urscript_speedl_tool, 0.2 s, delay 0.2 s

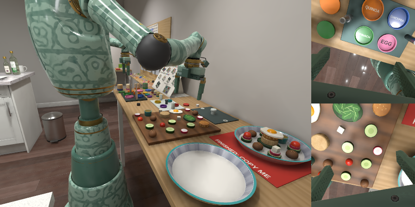R 145 177 675, -6 100 2, 72 6 -69, 110. L -230 166 1242, 0 100 0, 44 0 -90, 110. Base. Camera 357, 1 32 95, 100 -2 0

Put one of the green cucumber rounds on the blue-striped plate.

speedl(in_tool([-0.125, -0.025, 0.018, -0.06, 0.04, -0.30]), a=5) # right
rq_move(0) # right
speedl(in_tool([0.000, 0.000, 0.000, 0.00, 0.00, 0.00]), a=5) # left
rq_move(0) # left
set_base([0.000, 0.000, 0.00])
